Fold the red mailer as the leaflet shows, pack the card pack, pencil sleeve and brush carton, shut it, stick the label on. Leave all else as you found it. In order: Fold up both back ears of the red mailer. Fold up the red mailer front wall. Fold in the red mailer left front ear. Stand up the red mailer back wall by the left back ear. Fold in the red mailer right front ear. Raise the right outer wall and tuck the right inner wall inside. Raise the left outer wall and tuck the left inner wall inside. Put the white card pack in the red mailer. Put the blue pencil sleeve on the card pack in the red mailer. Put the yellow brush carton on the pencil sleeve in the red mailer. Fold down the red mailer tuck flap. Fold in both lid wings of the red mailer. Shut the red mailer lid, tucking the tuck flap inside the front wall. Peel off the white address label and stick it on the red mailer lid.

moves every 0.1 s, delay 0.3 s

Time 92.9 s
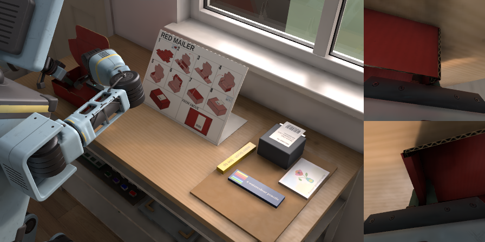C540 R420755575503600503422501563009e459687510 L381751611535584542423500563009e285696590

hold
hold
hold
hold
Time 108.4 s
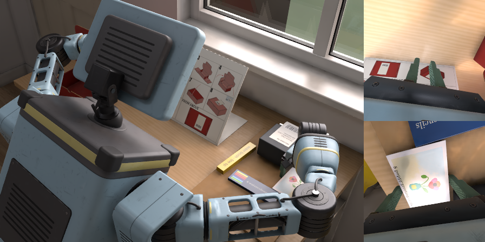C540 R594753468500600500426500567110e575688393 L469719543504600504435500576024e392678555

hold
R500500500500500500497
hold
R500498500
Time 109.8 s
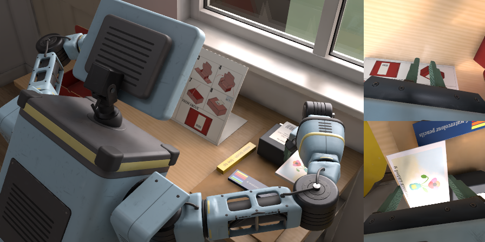C540 R593733468500600500426500567104e574680393 L469720543504600504435500576024e391678554

R498488501500505500500
R492477503500511500500
R474474511500517500500
R456480519500521500500e497487513
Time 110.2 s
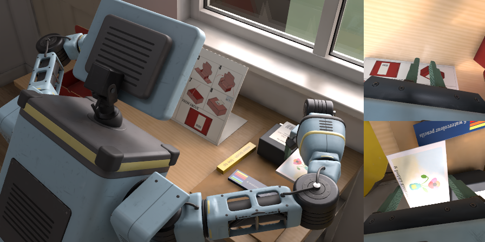C540 R593732468500600500427500568104e574680393 L469720543504600504435500576024e391678554

R447486524500522500500e496487518
R445489525500522500500e495489520
R444495524500523500500e494491524
R445499524500523500500e493493526
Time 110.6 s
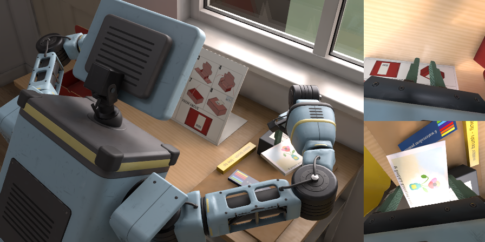C540 R577722475500600500450500587104e573674398 L469719543504600504435500576024e391678554

R446502524500521501500e491492529
R450503522501519501500
R462503517501515500500
R476502511500510500500
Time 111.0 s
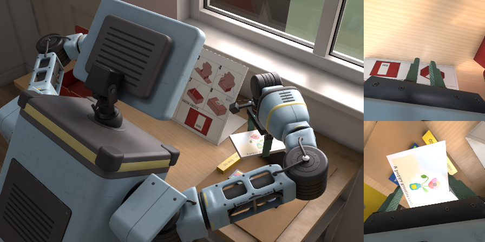C540 R556721483500600500477500597104e571671406 L469720543504600504435500576024e392678555

R489501505500505500500
hold
hold
hold
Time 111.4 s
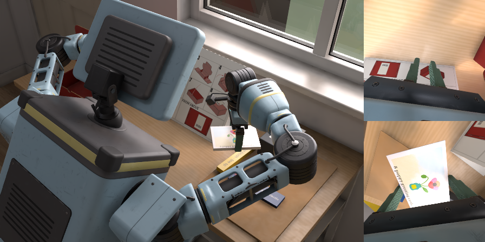C540 R542722489500600500497500600104e567669416 L469719543504600504435500576024e392678555

hold
B500501500
B499503500
B499506501
B499509501
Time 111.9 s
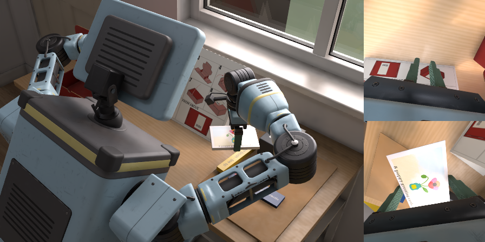C540 R542722490500600500497500600104e567669417 L469719543504600504435500576024e392678555

B498512502
B497515502
B497518502
B497520502
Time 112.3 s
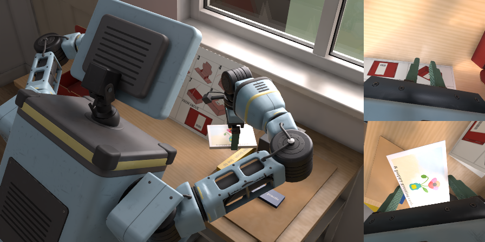C540 R539722491500600500497500600104e565669418 L466719544504600504435500576024e389678556

B496523503
B496525503
B495528503
B495530503
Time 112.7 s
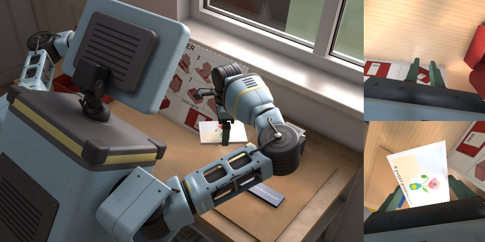C540 R532722496500600500496500600104e559669423 L458720549504600504434500575024e382678559

B495532504
B494534504
B494535504
B494536504
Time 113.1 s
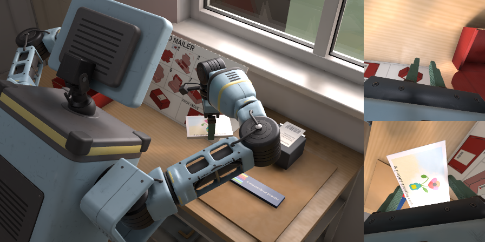C540 R521722504500600500495500600104e549669431 L447719556504600504433500575024e371678565

B494538505
B493539505
B493539505
B493539505
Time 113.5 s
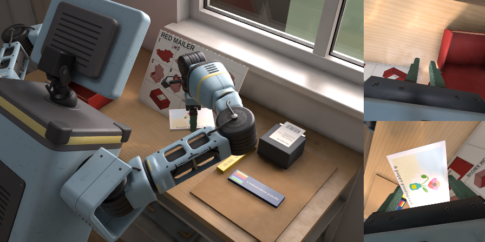C540 R506722514500600500494500600104e536669440 L432719564504600504432500574024e356678573

B494540505
B494540504
B493540504
B493540505
